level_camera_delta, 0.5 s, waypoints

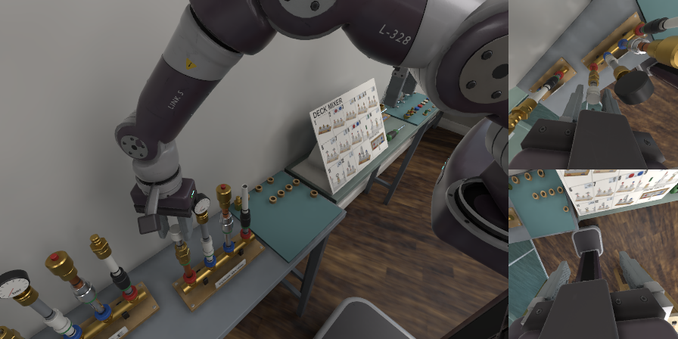R 373 294 637, 0 100 0, 72 0 69, 94. L -148 429 315, 0 100 0, 99 0 -11, 37. Base. Camera 677, 1 65 76, 100 -1 0

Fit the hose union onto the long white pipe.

R499500500 L500456501500498500500 B500500500
